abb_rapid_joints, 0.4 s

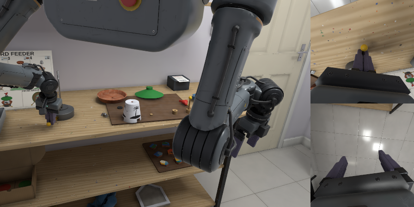R joints -27 -5 8 127 54 -99 57, 247 -309 135, 9 13 -99, 87 -48 2, 94. L joints -41 20 25 106 -34 -54 45, 210 492 34, 19 21 -96, -34 93 13, 7. Torso joints 589. Base. Camera -509 -285 576, 85 34 -40, 39 -92 7
T_ROB_R: MoveAbsJ [-27.4,-4.9,7.5,127.4,53.5,-99.0,57.0], vmax, fine, tool0;
T_ROB_R: g_MoveTo 94.0;
T_ROB_L: MoveAbsJ [-40.6,19.7,24.8,106.1,-33.8,-53.7,45.3], vmax, fine, tool0;
T_ROB_L: g_MoveTo 6.8;
Set_torso [589.1];
Set_base [0.0,0.0,0.0];

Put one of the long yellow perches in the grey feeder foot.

T_ROB_R: MoveAbsJ [-27.4,-4.8,7.4,127.4,53.5,-99.0,57.1], vmax, fine, tool0;
T_ROB_L: MoveAbsJ [-40.4,19.9,25.7,105.8,-34.9,-53.5,45.7], vmax, fine, tool0;
T_ROB_L: g_MoveTo 0.0;
Set_base [-0.1,0.1,0.0];
